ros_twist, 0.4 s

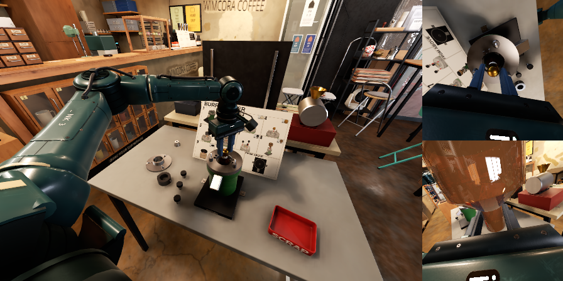R 553 -301 276, 41 91 1, 91 -41 0, 42. L 494 198 203, 0 0 -100, -87 49 0, 33. Base. Head 29 35. Camera 107 42 531, 72 39 -57, 48 -88 0

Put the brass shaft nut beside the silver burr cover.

right_twist: {linear: {x: 0.000, y: 0.000, z: 0.000}, angular: {x: 0.00, y: 0.00, z: 0.00}}
right_gripper: {position: 0.032}
left_twist: {linear: {x: 0.000, y: 0.000, z: 0.000}, angular: {x: 0.00, y: 0.01, z: -2.08}}
left_gripper: {position: 0.032}
cmd_vel: {linear: {x: 0.000, y: 0.000}, angular: {z: 0.000}}
head: {pan: 0.00, tilt: 0.00}
